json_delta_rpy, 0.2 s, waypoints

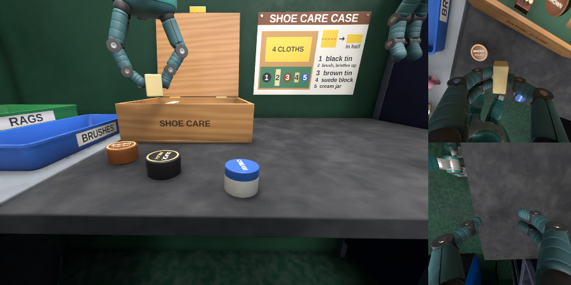R 435 -293 180, 0 -1 -100, 100 -1 0, 63, tips 0 -41 145, 12 40 147, -12 40 147. L 477 99 139, 0 0 -100, 36 -93 0, 19, tips 0 19 145, 12 -17 146, -12 -17 146. Base. Head 0 17. Camera 182 0 124, 96 0 -29, 0 -100 0

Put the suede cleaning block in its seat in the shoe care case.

{"right": {"position": {"x": 0.0, "y": 0.0, "z": 0.1}, "thumb": {"thumb_x": 0.0, "thumb_y": -0.2, "thumb_z": 0.0}, "index": {"index_x": 0.0, "index_y": 0.1, "index_z": 0.0}, "middle": {"middle_x": 0.0, "middle_y": 0.1, "middle_z": 0.0}}, "left": {"position": {"x": 25.0, "y": -18.0, "z": 2.0}, "rotation": {"roll": 0.0, "pitch": 0.0, "yaw": -3.5}, "grip": 0.03, "thumb": {"thumb_x": 0.0, "thumb_y": -8.8, "thumb_z": -3.2}, "index": {"index_x": 0.0, "index_y": 6.6, "index_z": -2.6}, "middle": {"middle_x": 0.0, "middle_y": 6.6, "middle_z": -2.4}}, "base": {"forward": -0.1, "left": 0.1, "turn_left": 0.0}, "head": {"pan": 0.1, "tilt": -0.1}}
